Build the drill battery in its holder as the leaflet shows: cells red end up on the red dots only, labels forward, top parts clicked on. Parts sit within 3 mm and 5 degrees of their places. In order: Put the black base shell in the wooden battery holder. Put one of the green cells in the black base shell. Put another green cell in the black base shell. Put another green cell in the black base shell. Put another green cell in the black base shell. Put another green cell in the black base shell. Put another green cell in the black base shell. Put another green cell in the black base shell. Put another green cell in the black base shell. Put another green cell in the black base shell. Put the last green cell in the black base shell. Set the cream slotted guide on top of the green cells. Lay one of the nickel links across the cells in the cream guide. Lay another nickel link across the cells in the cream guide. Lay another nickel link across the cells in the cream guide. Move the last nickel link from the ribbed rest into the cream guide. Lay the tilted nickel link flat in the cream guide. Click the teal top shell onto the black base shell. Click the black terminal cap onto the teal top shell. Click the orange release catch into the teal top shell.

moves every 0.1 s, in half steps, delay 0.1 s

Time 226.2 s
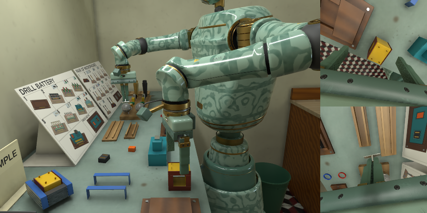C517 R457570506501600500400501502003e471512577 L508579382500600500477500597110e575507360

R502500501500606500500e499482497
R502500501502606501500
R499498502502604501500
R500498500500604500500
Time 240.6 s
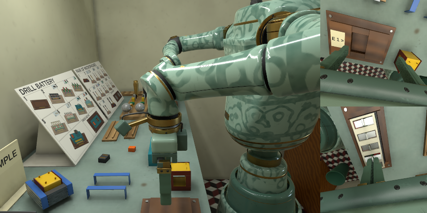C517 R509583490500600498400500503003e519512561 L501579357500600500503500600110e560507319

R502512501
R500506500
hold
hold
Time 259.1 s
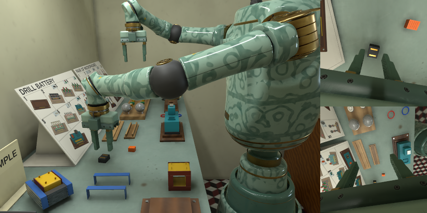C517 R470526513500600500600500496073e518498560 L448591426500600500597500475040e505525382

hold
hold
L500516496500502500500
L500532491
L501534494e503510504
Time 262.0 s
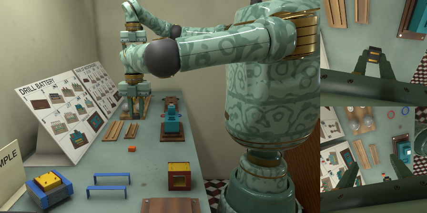C517 R470526513500600500600500496073e518498560 L477571455499600500599501486026e502513386

L571484575501494498500
L572486576500494500500
L572484576500494500500
L571484575501496498500
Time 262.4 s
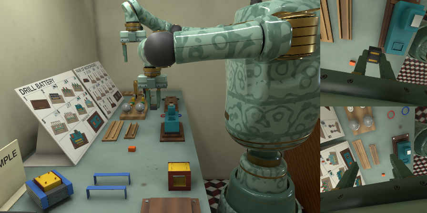C517 R470526513500600500600500496073e518498560 L495568474499600500600501491026e501508402

L566486571501496498500
L560488564500494500500
L546494548
L531502532
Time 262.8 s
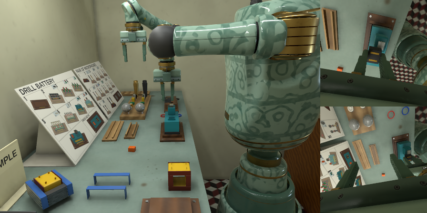C517 R470526513500600500600500496073e518498560 L507566488500600499600500494026e504504416

L516508517503498499500
L506510505
hold
hold
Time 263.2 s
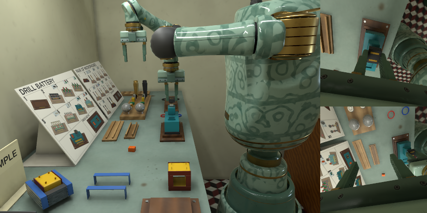C517 R470526513500600500600500496073e518498560 L509568491500600501600500495026e504505418

hold
L498508495
L497518492
L498520495
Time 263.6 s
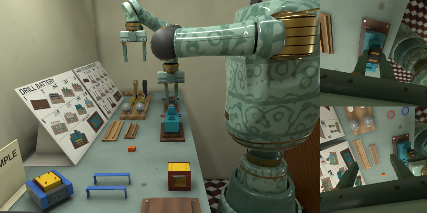C517 R470526513500600500600500496073e518498560 L509569490500600501600500495026e504506418

L501518498
L500516500
L500514500
L500518500
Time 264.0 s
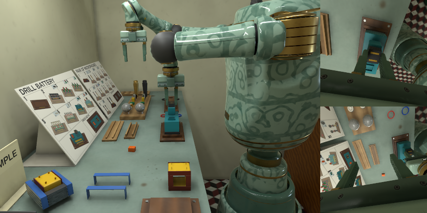C517 R470526513500600500600500496073e518498560 L509572490500600501600500495026e504509417

L500522500
hold
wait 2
L501508498
L501494498
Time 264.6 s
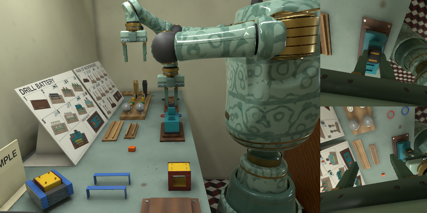C517 R471526513500600500600500496073e518498560 L509572490500600501600500495026e504509418

L500492500
hold
L503492499500500500500
hold
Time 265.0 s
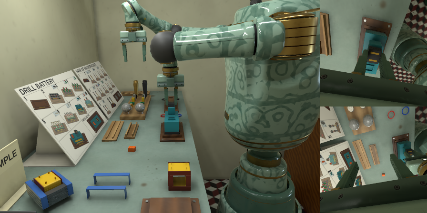C517 R470526513500600500600500496073e518498560 L509572490500600501600500495026e504509417

hold
L500498500
L502502501498500499515
hold
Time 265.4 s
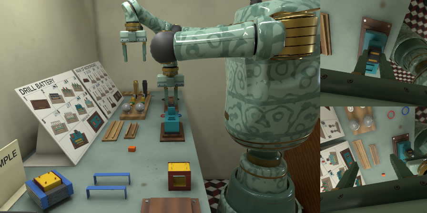C517 R470526513500600500600500496073e518498560 L509572490500600501600500495026e504509417

hold
L501500498
L501496498
L499482497
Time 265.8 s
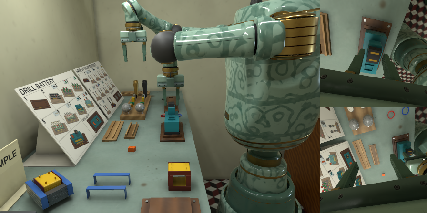C517 R470526513500600500600500496073e518498560 L509572490501600500600499495041e504509418

L492468489500500500496
L473484463500502500500
L452506438500506500500
L439518423500508500500
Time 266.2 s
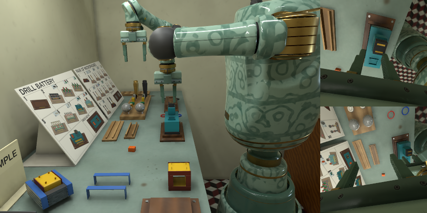C517 R470526513500600500600500496073e518498560 L504568484501600500600499494037e503506414

L436518419499506502500
L438518420499506502500
L438518420500506500500
L438520420500506500500
